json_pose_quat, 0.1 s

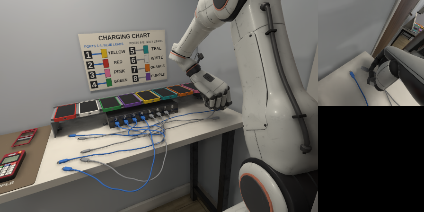R 508 -235 32, 12 -23 -97, -93 -36 -3, 0, tips 22 57 155, 27 74 156, 9 64 89, -14 61 80, -31 59 73. Base. Camera -71 268 343, 87 -34 -36, -39 -92 -7
{"arm": {"position": [0.508, -0.235, 0.032], "rotation": [0.062, 0.816, -0.562, 0.117], "gripper": 0.000, "thumb": [0.022, 0.057, 0.155], "index": [0.027, 0.074, 0.156], "middle": [0.009, 0.064, 0.089], "ring": [-0.014, 0.061, 0.080], "little": [-0.031, 0.059, 0.073]}, "base": [0.000, 0.000, 0.000]}

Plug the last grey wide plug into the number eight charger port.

{"arm": {"position": [0.507, -0.230, 0.036], "rotation": [0.053, 0.859, -0.498, 0.110], "thumb": [0.027, 0.074, 0.146], "index": [0.030, 0.061, 0.148], "middle": [0.009, 0.064, 0.090], "little": [-0.030, 0.059, 0.073]}}
